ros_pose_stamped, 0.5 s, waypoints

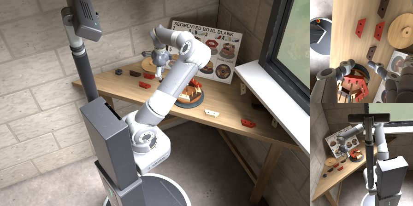R 427 337 122, 2 5 -100, 78 63 5, 35, tips 0 -30 176, 30 122 159, 0 28 178, -30 123 158. Base. Camera -348 -732 1355, 37 55 -75, 79 -61 -6
pose: {position: {x: 0.4274, y: 0.3367, z: 0.1216}, orientation: {x: -0.431, y: -0.902, z: -0.025, w: 0.000}}
gripper: {position: 0.0352}
thumb: {thumb_x: 0.0000, thumb_y: -0.0304, thumb_z: 0.1760}
index: {index_x: 0.0303, index_y: 0.1223, index_z: 0.1592}
middle: {middle_x: 0.0000, middle_y: 0.0281, middle_z: 0.1778}
ring: {ring_x: -0.0303, ring_y: 0.1232, ring_z: 0.1583}
base: {forward: 0.0000, left: 0.0000, turn_left: 0.000}

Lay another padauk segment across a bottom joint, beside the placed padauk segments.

pose: {position: {x: 0.3642, y: 0.3984, z: 0.0638}, orientation: {x: -0.536, y: -0.837, z: -0.074, w: 0.083}}
gripper: {position: 0.0358}
thumb: {thumb_x: 0.0000, thumb_y: -0.0305, thumb_z: 0.1759}
index: {index_x: 0.0303, index_y: 0.1246, index_z: 0.1567}
middle: {middle_x: 0.0000, middle_y: 0.0282, middle_z: 0.1778}
ring: {ring_x: -0.0303, ring_y: 0.1238, ring_z: 0.1578}
